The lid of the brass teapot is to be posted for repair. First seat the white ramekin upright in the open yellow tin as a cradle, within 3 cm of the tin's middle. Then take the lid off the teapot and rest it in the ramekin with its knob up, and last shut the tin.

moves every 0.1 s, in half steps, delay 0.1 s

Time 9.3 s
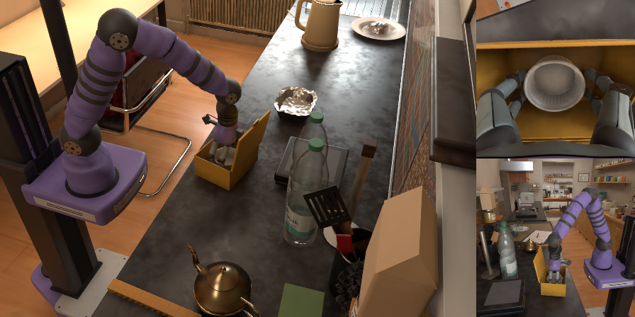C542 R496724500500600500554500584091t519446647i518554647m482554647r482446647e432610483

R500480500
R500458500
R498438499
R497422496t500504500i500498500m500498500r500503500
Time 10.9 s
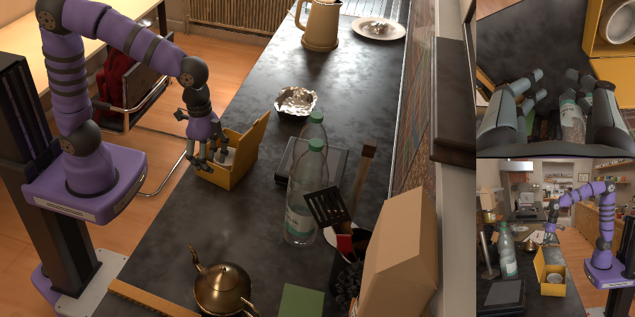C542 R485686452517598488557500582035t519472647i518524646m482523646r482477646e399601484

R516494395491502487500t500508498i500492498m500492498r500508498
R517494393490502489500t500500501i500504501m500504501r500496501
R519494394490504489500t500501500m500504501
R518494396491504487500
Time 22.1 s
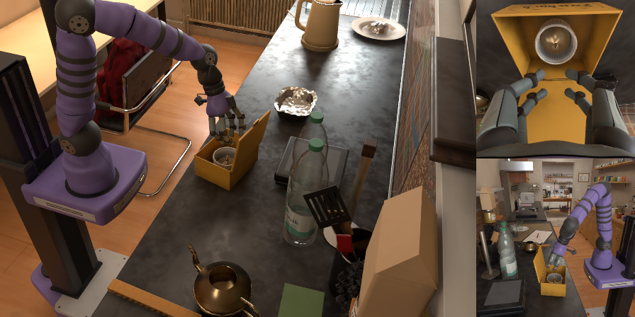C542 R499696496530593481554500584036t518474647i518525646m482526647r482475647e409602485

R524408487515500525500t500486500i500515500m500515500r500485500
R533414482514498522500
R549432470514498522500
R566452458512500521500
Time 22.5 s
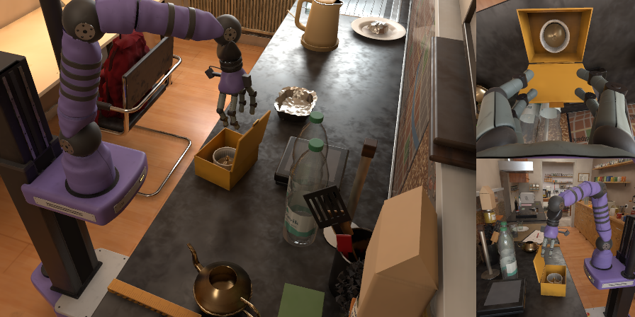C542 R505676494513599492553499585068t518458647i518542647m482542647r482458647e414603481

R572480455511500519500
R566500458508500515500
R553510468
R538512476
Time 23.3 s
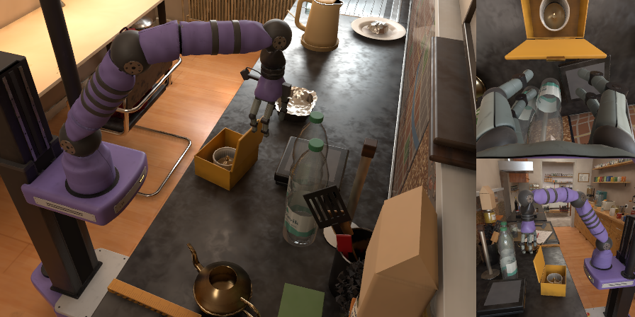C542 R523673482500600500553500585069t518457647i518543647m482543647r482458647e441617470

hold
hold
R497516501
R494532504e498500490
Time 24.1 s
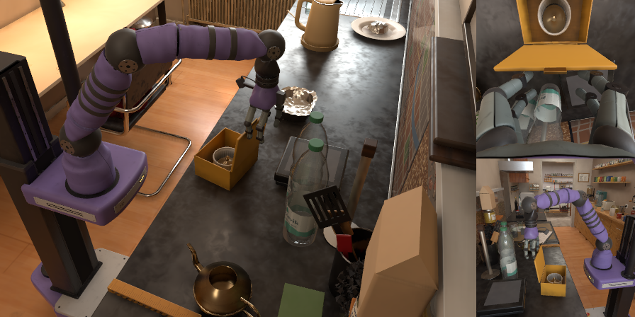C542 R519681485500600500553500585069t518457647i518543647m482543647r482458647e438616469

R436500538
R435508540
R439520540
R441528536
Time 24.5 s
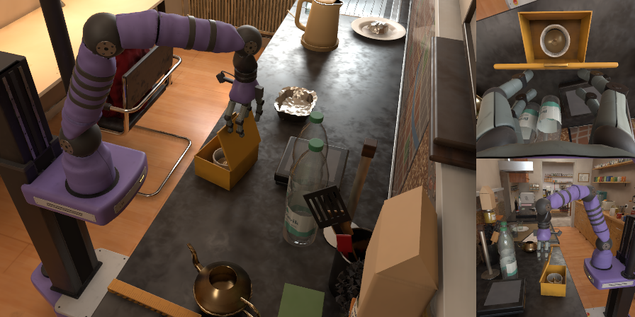C542 R506683493501600500553500585070t518457647i518543647m482543647r482458647e426609473

R444538533
R451546530
R461552526
R468554520
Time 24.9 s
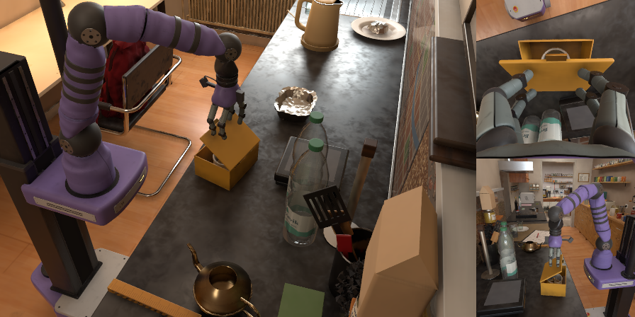C542 R494692500501600500553500585070t518457647i518543647m482543647r482458647e418605478

R476550513
R484544510
R490538506
R494532504
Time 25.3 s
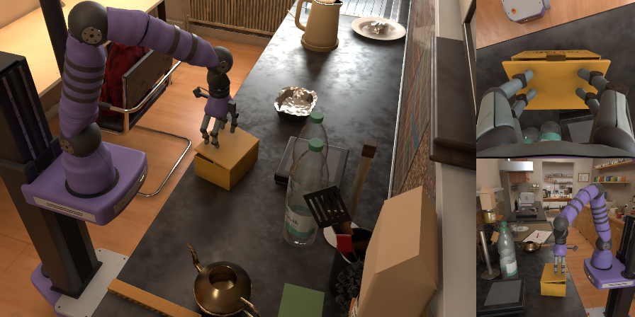C542 R489703503500600500553500585070t518457647i518543647m482543647r482458647e417605479

R497524501
R497518501
hold
hold
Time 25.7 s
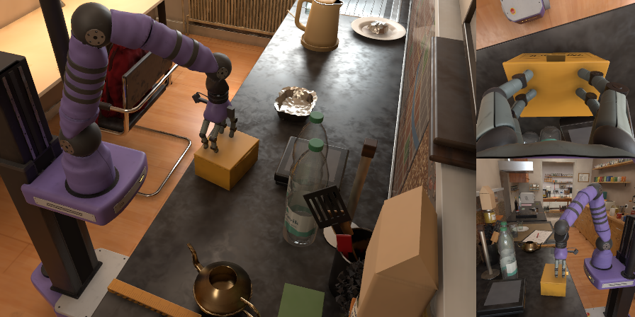C542 R489707504501600500553500585070t518457647i518543646m482543647r482457646e419605479

R498490499
R497472501t500497500i500503501m500503500r500496501
R499448502t500492500i500508500m500508500r500491500
R497432501t500487500i500513500m500513500r500487500
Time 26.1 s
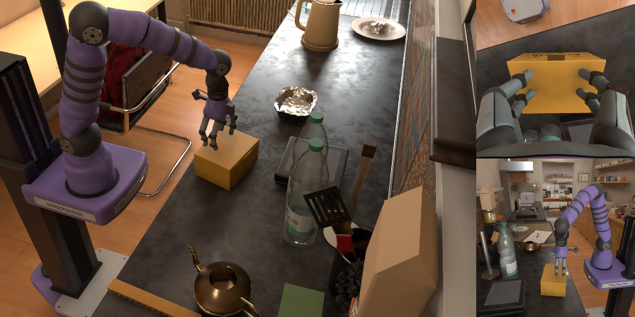C542 R488703504500600500553500585073t518455647i518545647m482544647r482455647e418605479

R497428501t500483500i500517500m500517500r500484500
R495428502t500482500i500518500m500518500r500483500
R494430504t500483499i500518499m500518499r500482499
R493432506t500490500i500512499
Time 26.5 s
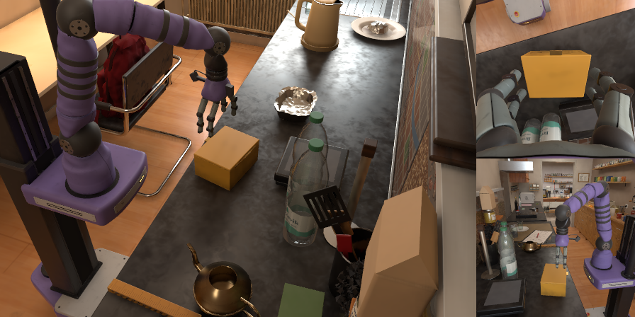C542 R488689504501600500553500585108t518437647i518562647m482562647r482439647e410603482

R494444504t500495500
R496458503t500498500m500502500r500498500
R497478501
R500494500
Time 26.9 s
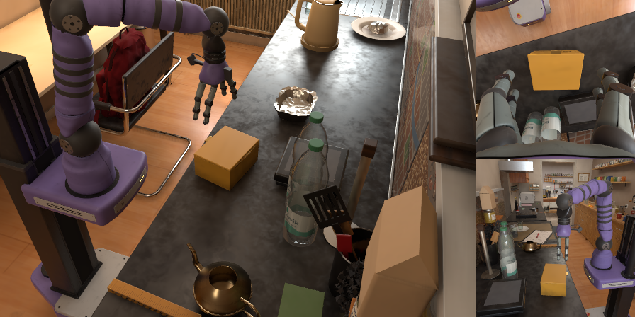C542 R487676505501600500553500585126t518426647i518574646m482574646r482426646e406602485

hold
R500500500
hold
hold
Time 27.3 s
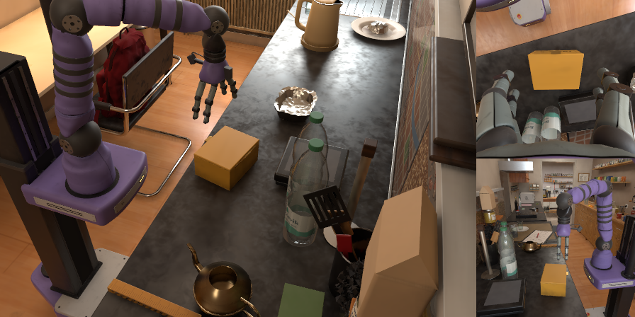C542 R487676505500600500553500585126t518426646i518574646m482574646r482426646e406602485

hold
hold
hold
hold
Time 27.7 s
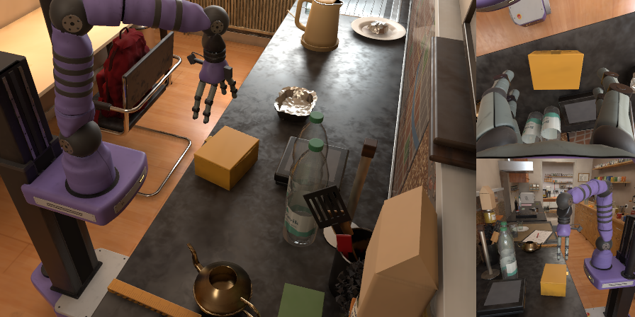C542 R486676505500600500553500585126t518426646i518574646m482574646r482426646e406602485

hold
hold
hold
hold
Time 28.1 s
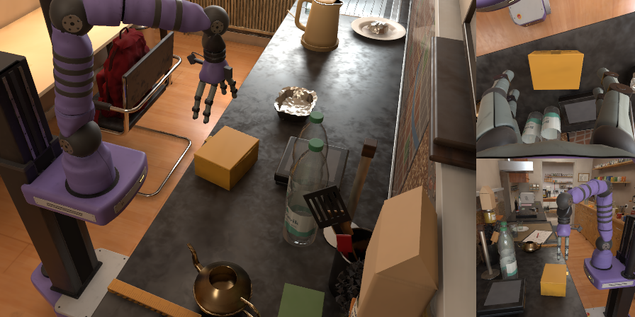C542 R486676505500600500553500585126t518426646i518574646m482574646r482426646e406602485

hold
hold
hold
hold
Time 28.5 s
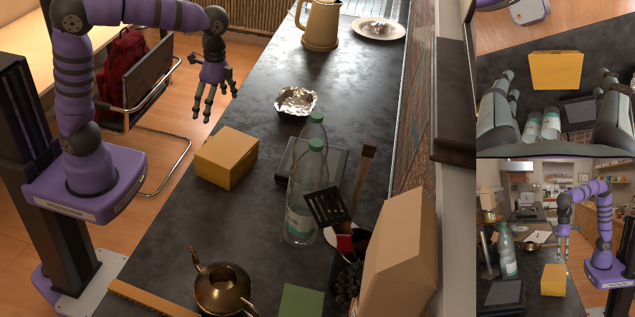C542 R486676505500600500553500585126t518426646i518574646m482574646r482426646e406602485

done
